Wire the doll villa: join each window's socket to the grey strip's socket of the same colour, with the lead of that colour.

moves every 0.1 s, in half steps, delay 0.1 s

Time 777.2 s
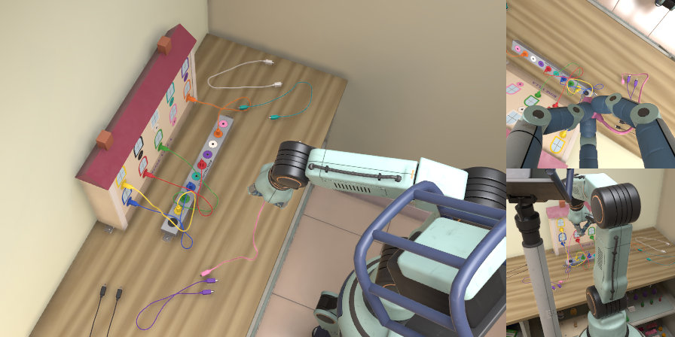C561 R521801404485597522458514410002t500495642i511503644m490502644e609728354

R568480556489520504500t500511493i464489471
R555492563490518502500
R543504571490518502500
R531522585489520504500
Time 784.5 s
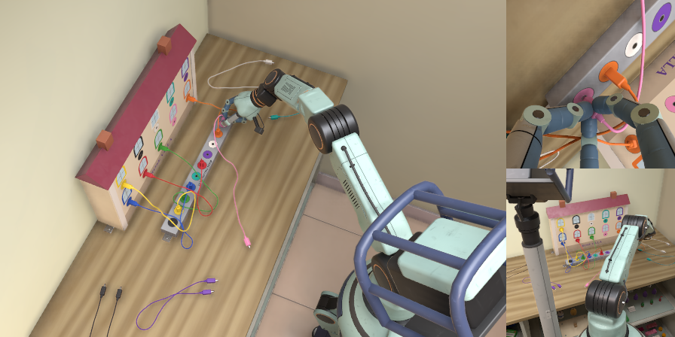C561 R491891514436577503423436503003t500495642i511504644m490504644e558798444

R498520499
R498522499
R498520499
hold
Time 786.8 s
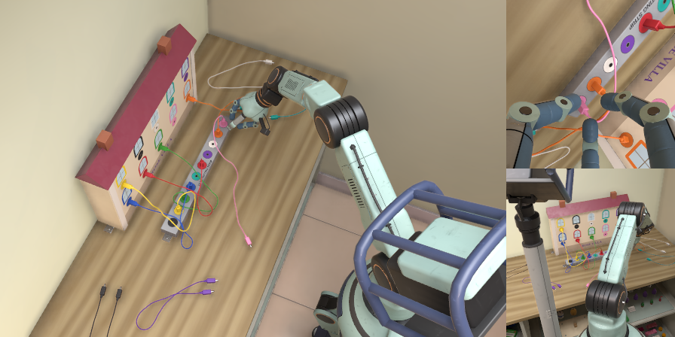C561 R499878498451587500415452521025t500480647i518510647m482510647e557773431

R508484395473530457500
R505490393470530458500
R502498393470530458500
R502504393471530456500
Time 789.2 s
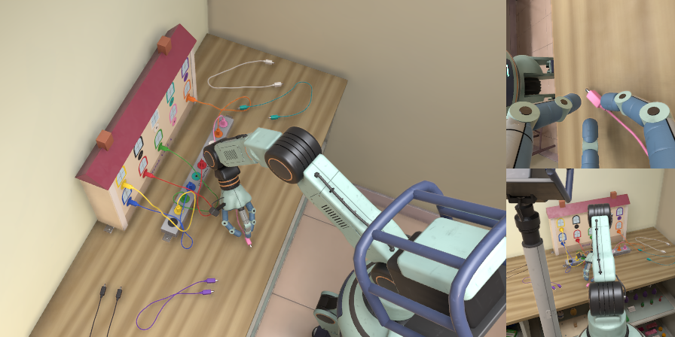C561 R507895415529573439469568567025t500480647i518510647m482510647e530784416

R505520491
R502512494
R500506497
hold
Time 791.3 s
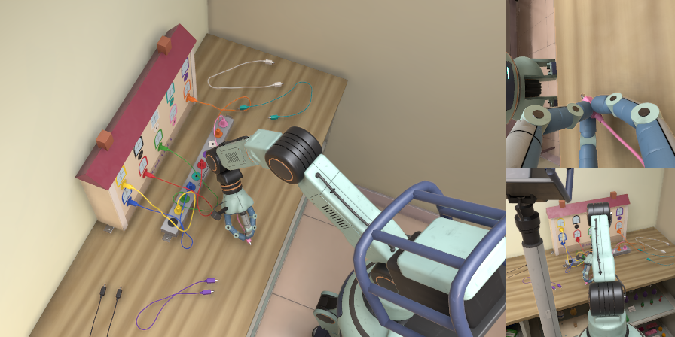C561 R507894414529573438469568566003t500494643i512503645m490502645e531782415

R508456540496528499500m532486473
R513446570494542498500t500517488i468487474
R516446591493552496500m532487473
R517450602490554497500
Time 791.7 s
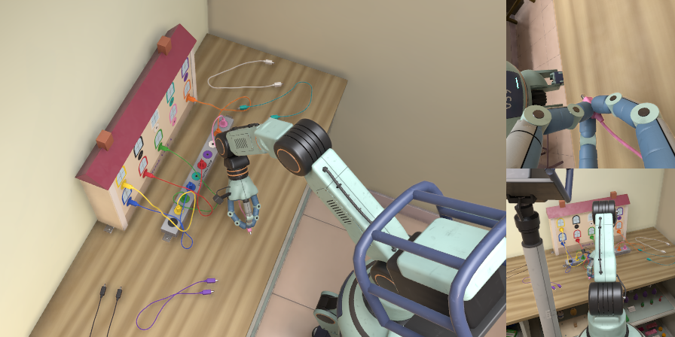C561 R509884425514571431487571570002t500495642i511503644m490502644e541778423

R516456606490554497500i467488474
R515458611491556498500
R515460611491556498500
R512464608493556496500m533487473
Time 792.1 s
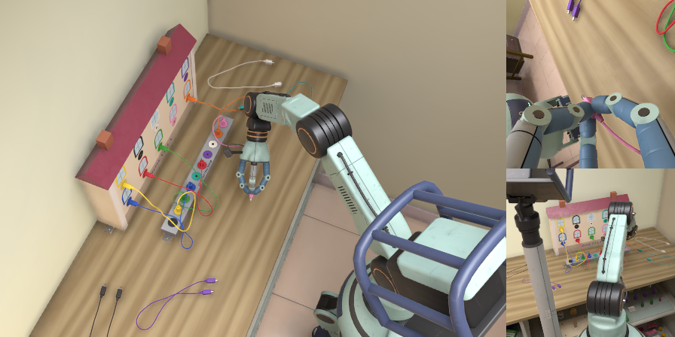C561 R511875445489566426513575565002t500495642i511503644m490502644e550780432

R508466610493556496500
R504466609491554498500i467488474
R501468609491556498500m533488473
R494470609494556498500
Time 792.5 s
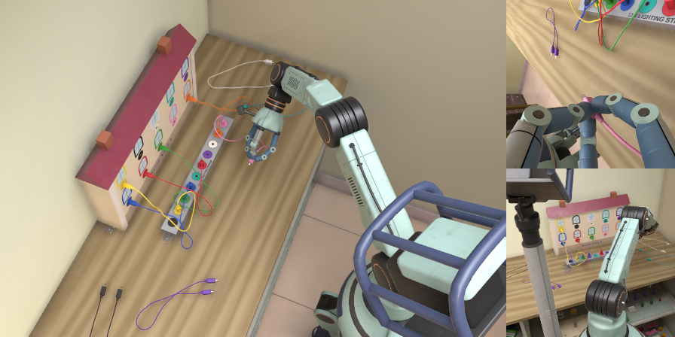C561 R512866472457562434541578547002t500495642i511503644m490502644e564787442

R484472608494556498500t500516489
R466478604491556498500i466489474
R448484595491556498500m533488472
R422496570494558498500
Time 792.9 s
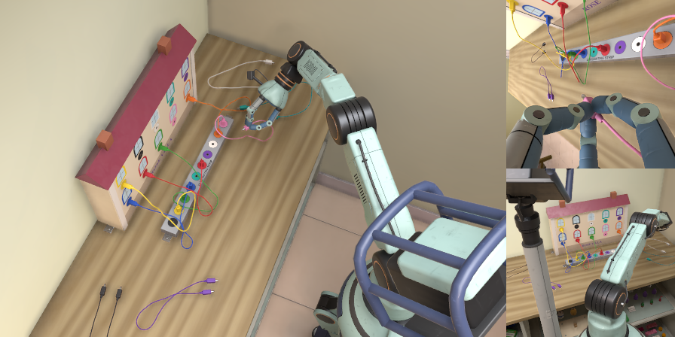C561 R507860496435559452557579521002t500495642i511503644m490503644e568795447

R401510543494558498500
R390526511494558498500
R387538490494556498500t500515489i466488473m534488471
R391546478493556496500t500515490
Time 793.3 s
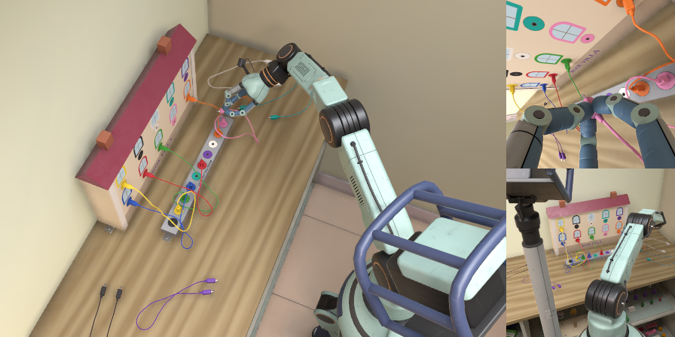C561 R485863504422558479561579491002t500495642i511504644m490503644e560789442

R398552476494554495500
R414552482495548496500i466489473
R432550488497540497500t500514490
R450544495497528497500
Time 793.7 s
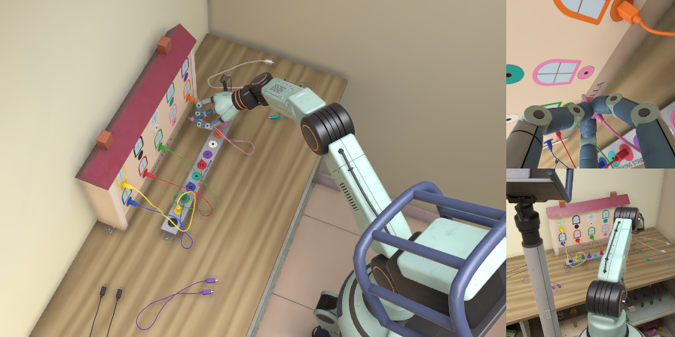C561 R467872501420559503555577467002t500495642i511504644m490503644e551787436

R464534499500516497500
R482518500501508498500i465489473
Rt500514491
Ri465489472m535488470
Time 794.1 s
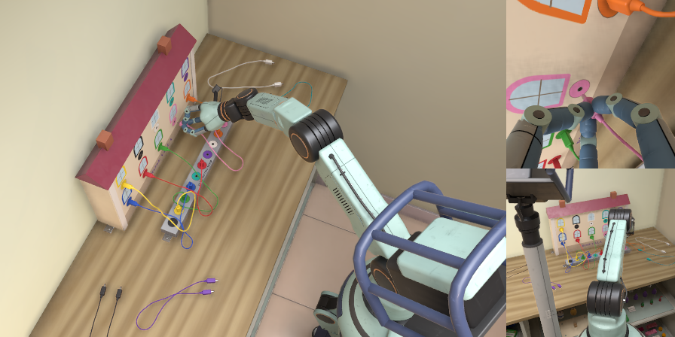C561 R460879502422560514551575458002t500495642i511504644m490503644e545790434

hold
hold
R497502500500502503500t500513491
R497504500501504506500
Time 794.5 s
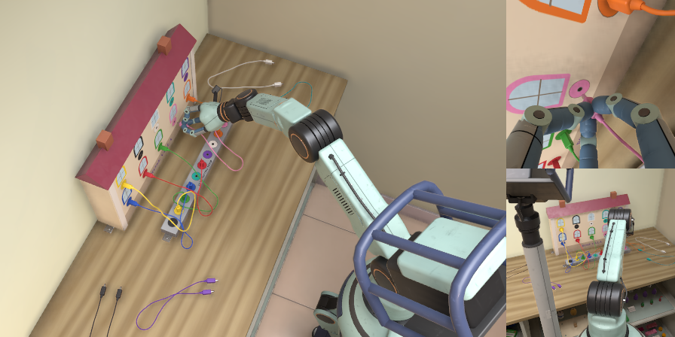C561 R459879502421560515550576458002t500495642i511504644m490503644e545790433

R494504501
R492502504502502501500m535488469
R492500504
R495500503t500513492m536488469
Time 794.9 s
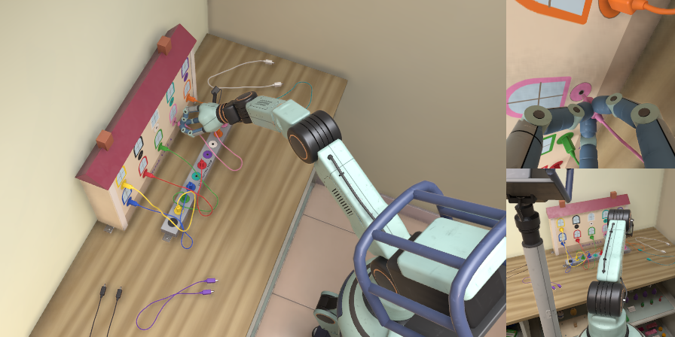C561 R458880502420558516548577458002t500495642i511504644m490503644e545791433

R495500503
R495500503
R493500502
R492500504t500512492m535488470
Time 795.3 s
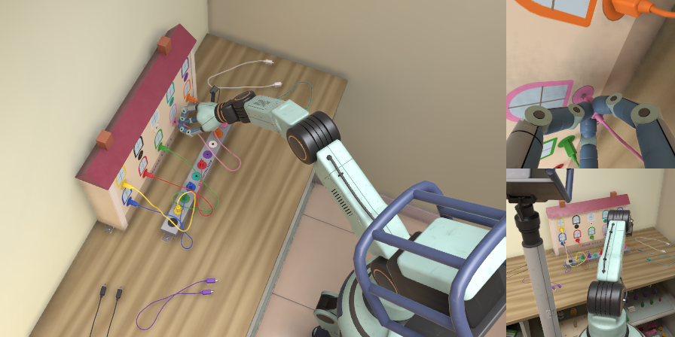C561 R457879503420558516548577458002t500495642i511504644m490503644e544792433

R489502504i465490473
R489502504
R486502504m535489470
R484502507m535489471
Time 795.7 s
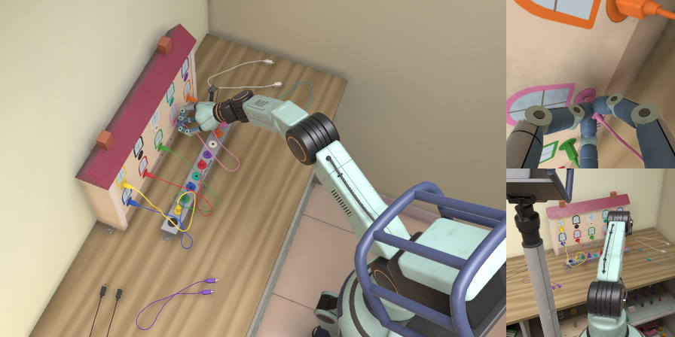C561 R456880503420558516548577458002t500495642i511504644m490503644e544793434

R482502506
R482502506t500511493
R482504506
Rt500516488i469483474m531484474
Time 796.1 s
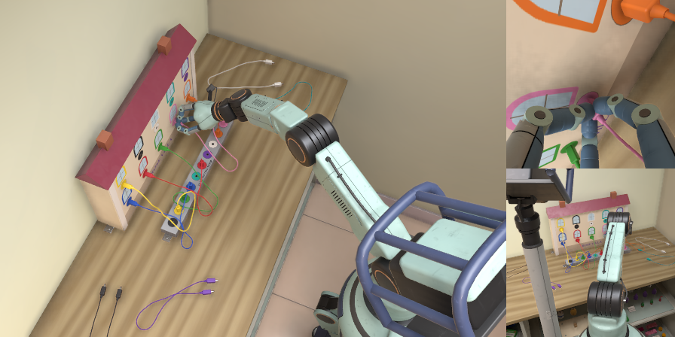C561 R455879504421559516548577458002t500497641i511505644m490505644e543795434

R483504505t500515488
hold
Rt500511492i476487483m525487482
R492502501t500504498i491495495m509495495
R498502499t500499500i501500500m499500500
R500502500t500497500i502502500m497502500
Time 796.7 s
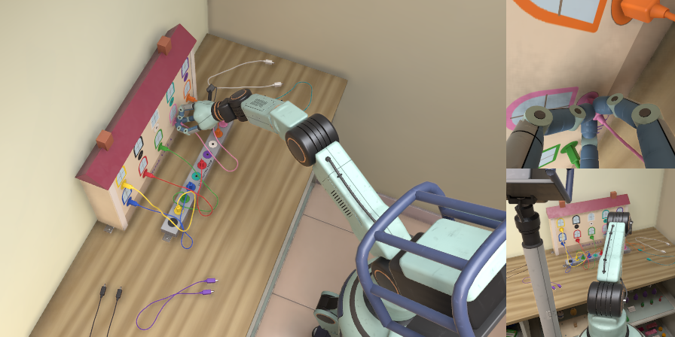C561 R455879504421558516548577458003t500496642i512505645m489504645e543794434

R501502498t500495500i503502500m496503500
Rt500489503i505504501m495504501
R501500498t500487504i506506502m495505502
R504496498t500490504i503504502
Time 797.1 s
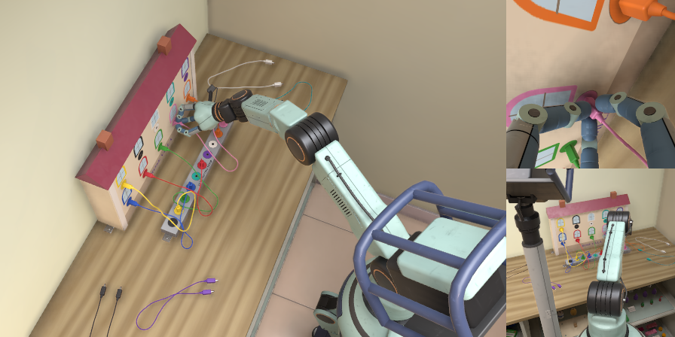C561 R455880504420558516548577458016t500488643i516508645m485508645e544794434

R510494498i501501501
R523488491t500497501i499500500
R538482482500498500500
R546476475504488498500
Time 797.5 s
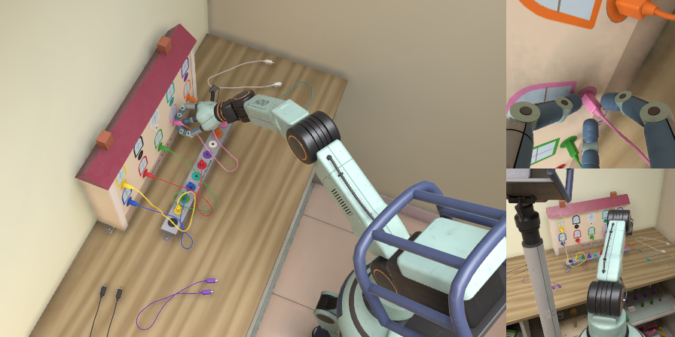C561 R458878503420558516548577458025t500480646i518510647m482510646e545790433

R548474470508476496500
R546470463512462495500
R545466457518450494500
R540464448521442494500
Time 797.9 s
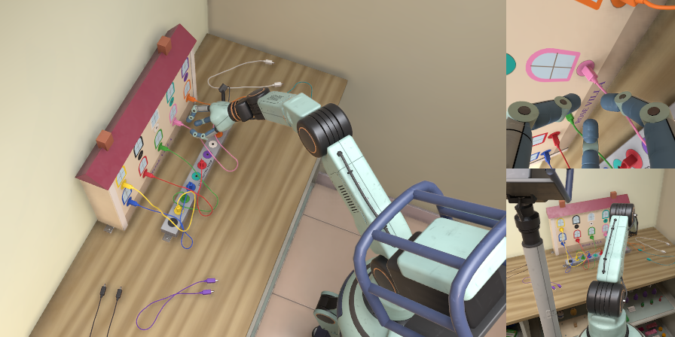C561 R469871495420559504557579475025t500479646i518511646m482510646e551779432

R538462441521438494500
R532460436521434494500
R524460432521434494500
R520462428519434495500
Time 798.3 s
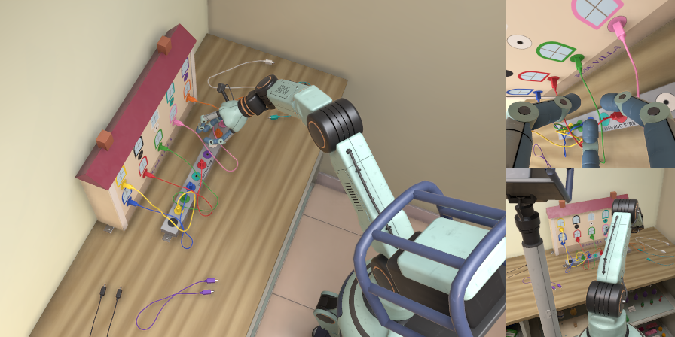C561 R477863481426564479562577516025t500479646i518511646m482510646e554773430

R514464426518434497500
R511468424517434498500
R506472420517434498500
R501474416517434498500
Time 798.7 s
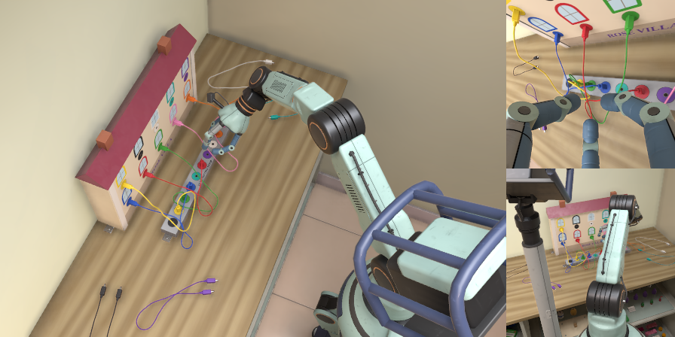C561 R480857466440569460550572549025t500479646i518511646m482510646e553769426

R497478415514434499500
R494484415514434499500
R493488414511432499500
R490494411511432499500
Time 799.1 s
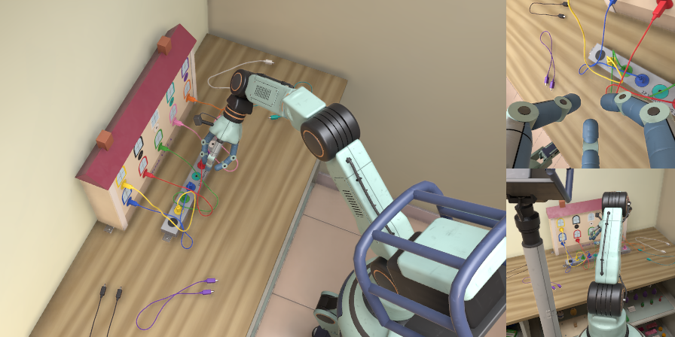C561 R481852445467576444515562577025t500479646i518510646m482510646e547765418

R488500410510434498500
R485506411510434498500
R484514409507434498500
R481520410505434497500
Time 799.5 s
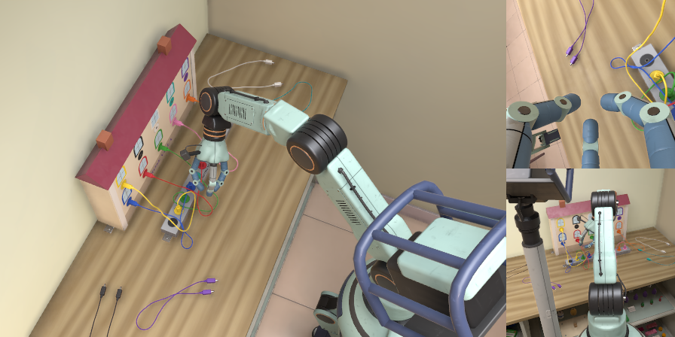C561 R479853426497581442475556579025t500479646i518510646m482510646e537766409

R482526411505434497500
R480532411507436495500
R480538411505436494500
R478544413504436493500
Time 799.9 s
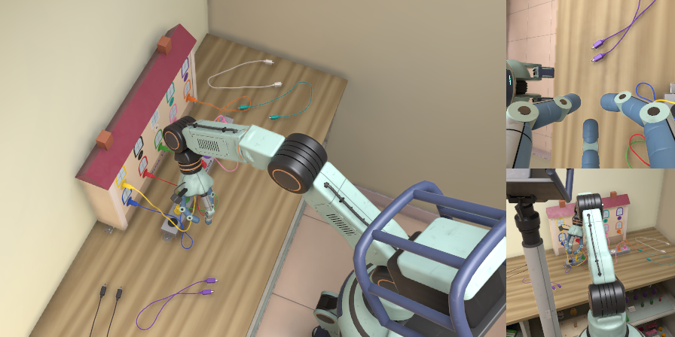C561 R476859406527583452442554561025t500479646i518510646m482510646e526771397

R480550414503434490500
R480554417503436490500
R480558417503436490500
R482564421503438487500
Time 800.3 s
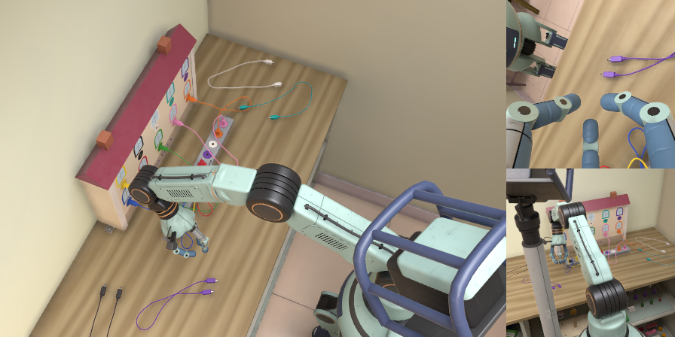C561 R473870388552581473424558528025t500479646i518510646m482510646e514783383

R484564428504444485500
R488560441503452487500
R494552457503462490500
R498546470502472491500
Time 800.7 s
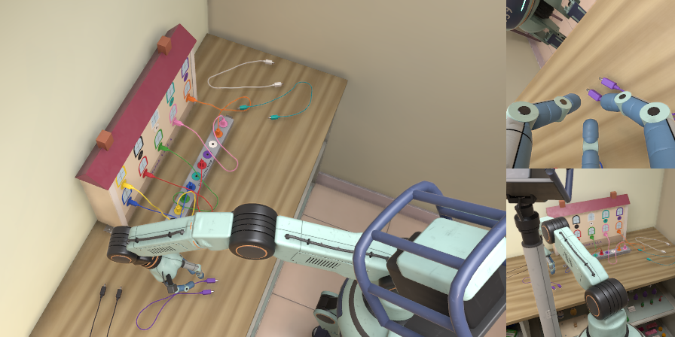C561 R470882376565576497424565501025t500479646i518511646m482510646e507796372

R502538481502482494500
R502524491
R501508498500498500500
hold
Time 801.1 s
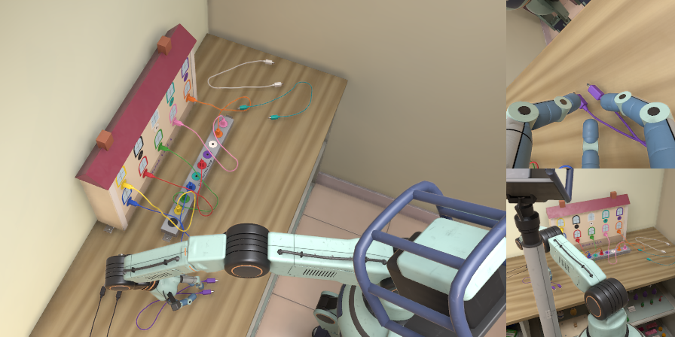C561 R470890372568573508428568491025t500479646i518511646m482510646e505804366

hold
R514512501
R529526503
R530532504502500501500
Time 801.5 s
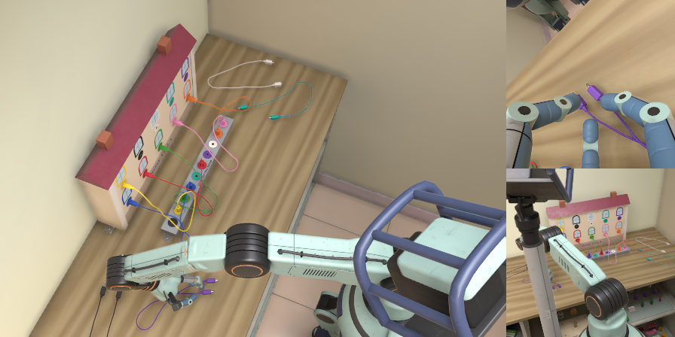C561 R473892372568573508428568491025t500479646i518511646m482510646e505802366

R524530502
R514526501
R507520501
R504512501
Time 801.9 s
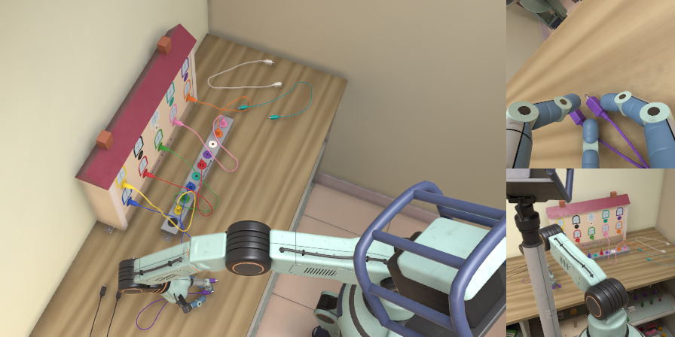C561 R477898373568573508427568492025t500479646i518511646m482510646e505802366

hold
hold
R500504500t500509500i492496500m504498500
R500506500
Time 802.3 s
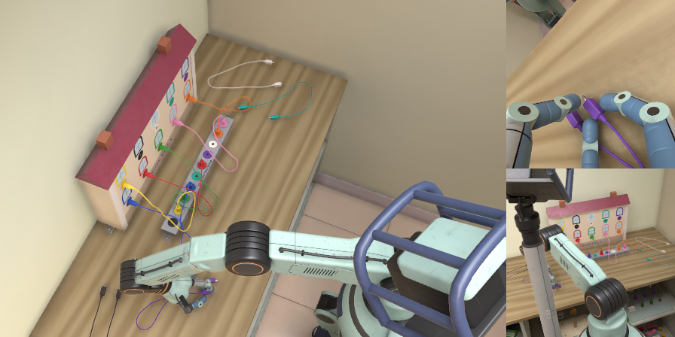C561 R477899373567573508427568492022t500481646i516509646m483509646e505802366

Rt500504500i496498500
Rt500503500i497499500m504499500
Rt500502499i497499498m503500499
R500498500t500510495i487493492m513494493
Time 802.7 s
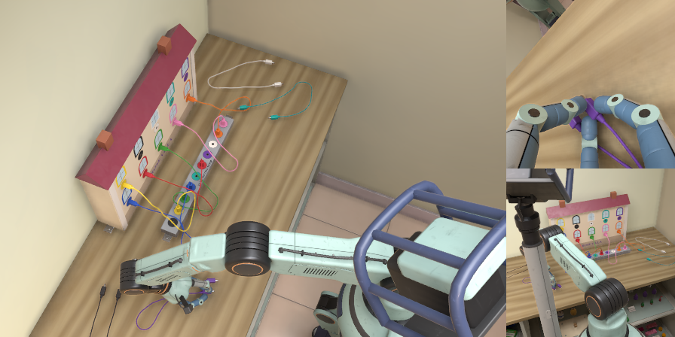C561 R477900373567573508427568492011t500488646i512506646m486506646e505803366

R500492500t500517490i477488484m522489485
R500484500t500519488i474486480m526487481
R500476500i473487480m527488481
R500474500t500514491
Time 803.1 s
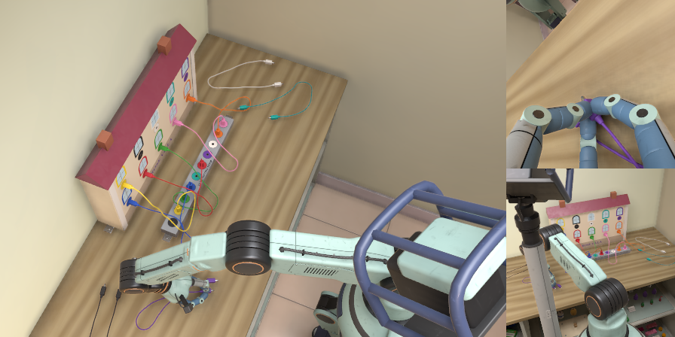C561 R478896373567573508427568492003t500494643i510503644m488504644e506800366

R500482500i474489481m526489482
Rm526490482
Rm526490483
Rt500513492i474490482m525491483
R502496501t500516489i471488477m529489479
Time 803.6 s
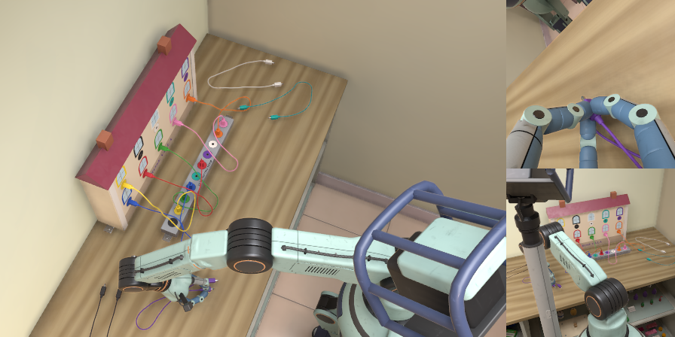C561 R478894373567573508427568491003t500494643i510502644m488504644e506798366

R508474512498498509500t500518487i469487474m531488476
R514450527496496517500i468486473m532487475
R526440550493496525500
R537442572490496528500i468487473
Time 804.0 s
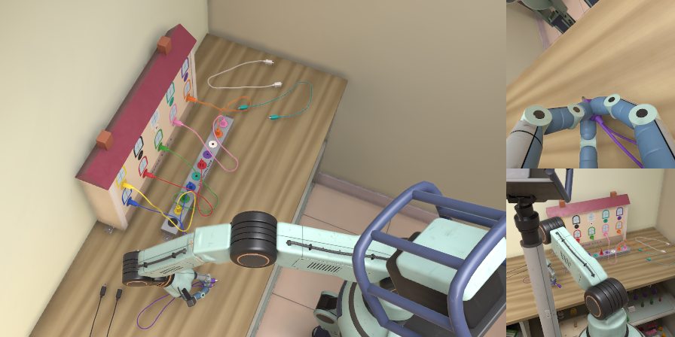C561 R480887377561579508422561489002t500495642i509503644m488504644e512782370

R542448588490494531500t500517488m532488475
R541456598491494534500
R538462606491494534500
R532466606491494534500
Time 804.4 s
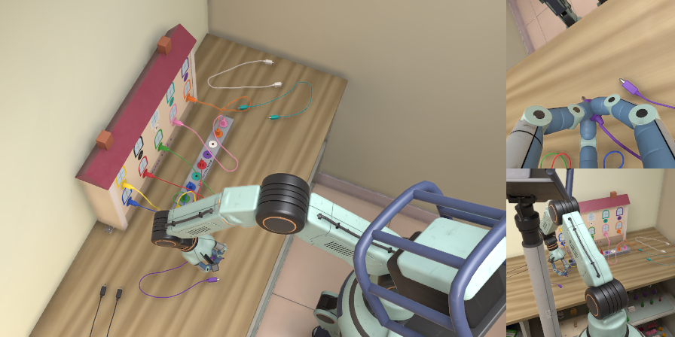C561 R487878393542591504411542482002t500495642i509503644m488504644e524765379

R524472610491494534500i467487473
R519478613493494533500m533488475
R512484615493494533500
R504488615491494534500
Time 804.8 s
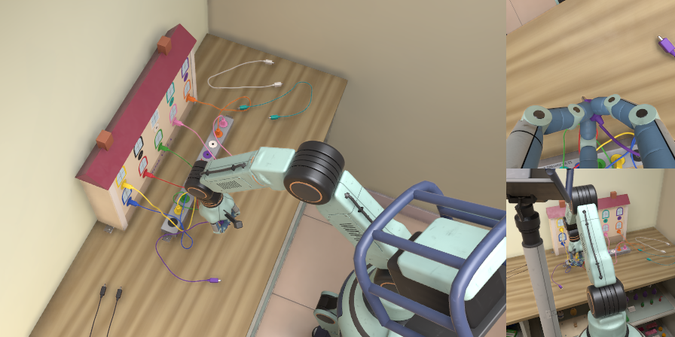C561 R492872420515599498404514476002t500495642i509503644m488504644e540753392

R496492618491494534500t500517489
R491496619492494535500i467487472
R484502614492494535500t500516489
R479506614492494535500m533488474
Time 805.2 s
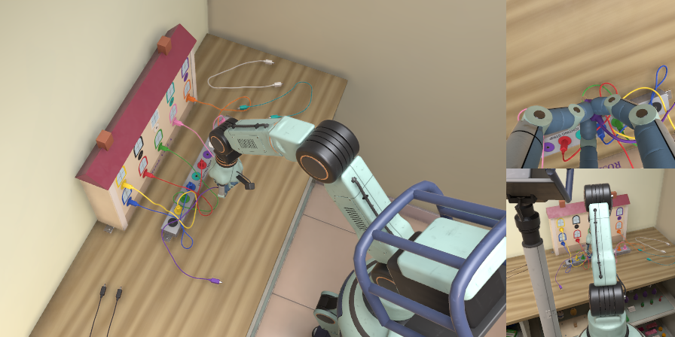C561 R490871446489599491405487471002t500495643i509503644m488504644e546756406

R473514612492494535500i466487472
R467520610491494536500
R462528603491494536500i466487471m534489474
R458536595491494534500
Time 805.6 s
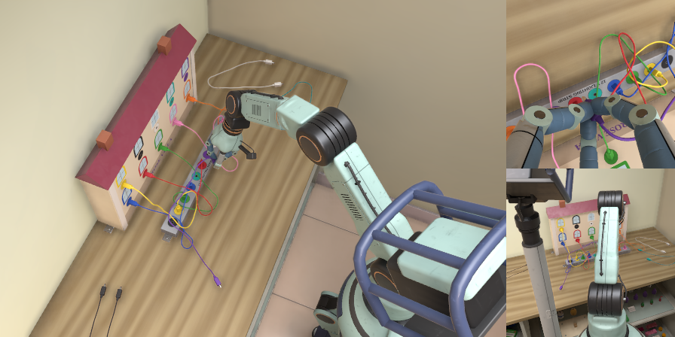C561 R483873470465592483413461469002t500495642i509503644m488504644e547772424

R459542575492496529500t500515490
R463546555494496526500
R471540533498498519500
R479536516498498512500m534488473
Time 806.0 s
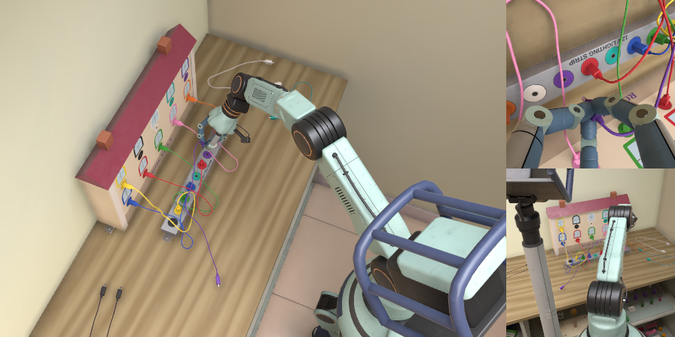C561 R474882485448582476424443469002t500495643i509503644m488504644e547791435

R492526504
R507518495i465488470
R516510490
R522504489t500514490
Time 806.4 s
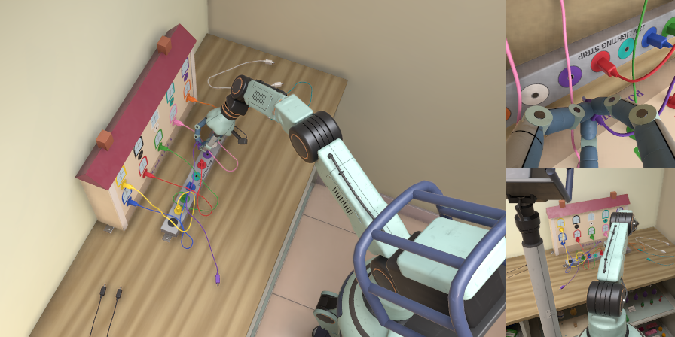C561 R473886486446580476426440469002t500495643i509503644m488504644e547794436

R520500491
R516498493t500514491
R509500495
Rm535489472
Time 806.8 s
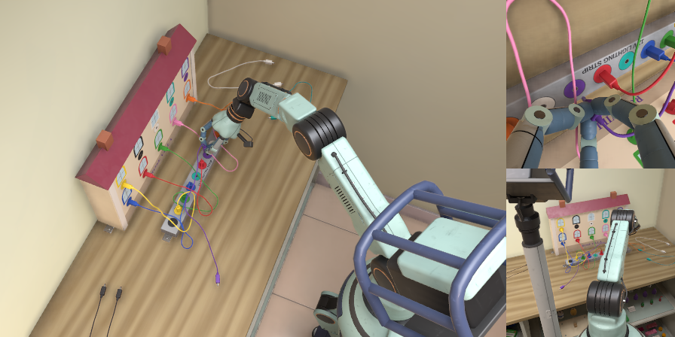C561 R477886484445580476426440469002t500495643i509503644m488504644e548790436

Ri465488469
hold
Rt500513491
R506502499497500500500
R508506499
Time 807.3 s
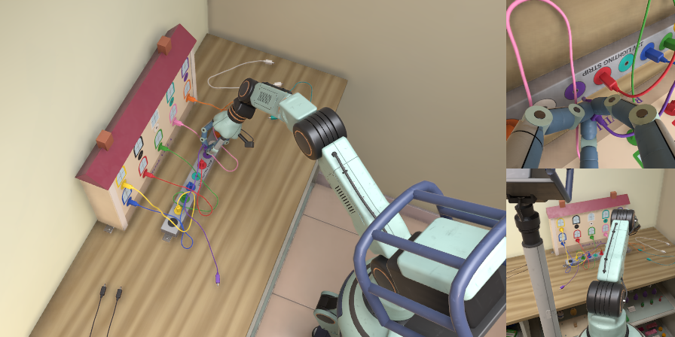C561 R478887484445580475426440469002t500495643i509503644m488504644e548791436

R507512501i464488469
R502514501t500513492
R494510508m535489473
R486504517
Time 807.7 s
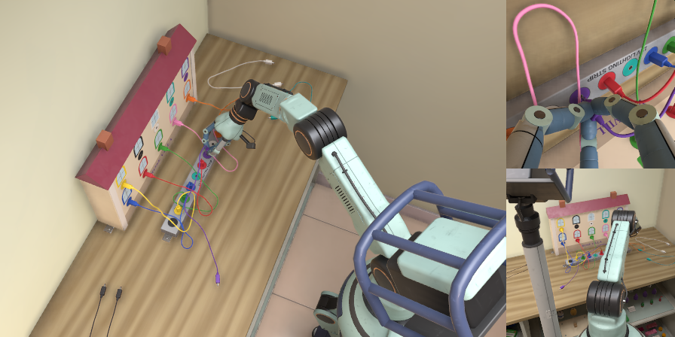C561 R478889485445580475426440470002t500495643i509503644m488504644e548793437

R484500523
R484500523t500519486i469484474m531485475
R482500522
R485500519
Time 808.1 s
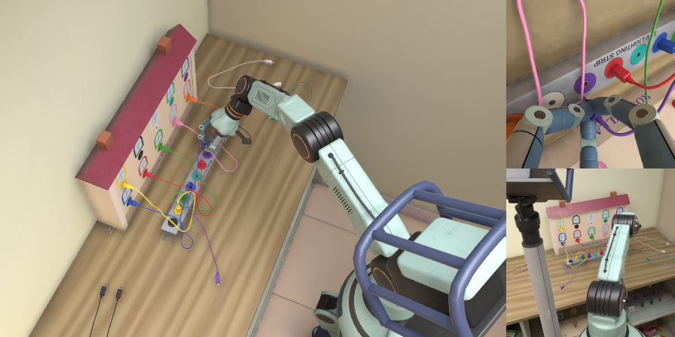C561 R475889489446580475426440470002t500495643i509502644m488504644e547800438

R490500512t500519486
R497500503
R509498489
R520496475
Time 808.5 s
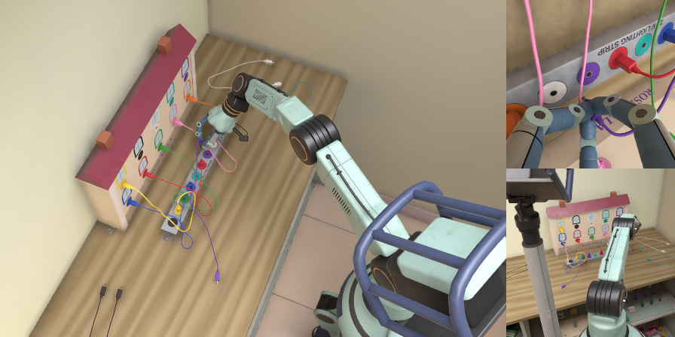C561 R474889490445580475426440470002t500495643i509502644m488504644e547801439

R524494471
R521492471
R512494482
hold
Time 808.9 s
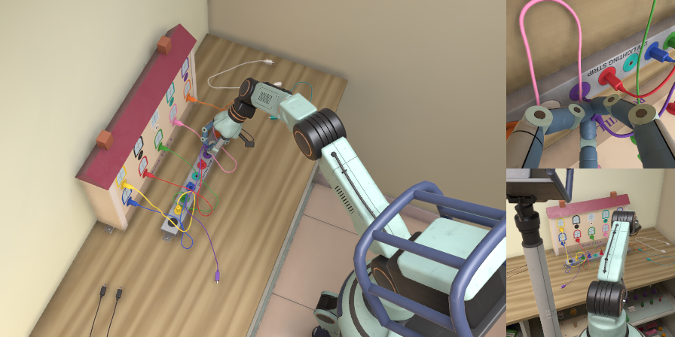C561 R478888485445580475426440470002t500495643i509502644m488504644e548792436

hold
hold
R502502501501500498500
R503504503503500497500
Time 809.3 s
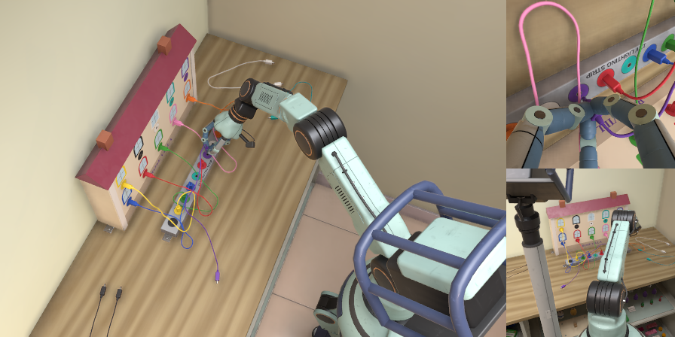C561 R478888485446580475426440469002t500495643i509502644m488504644e548792436

R502506501
R500506500
R500506500
R500506500
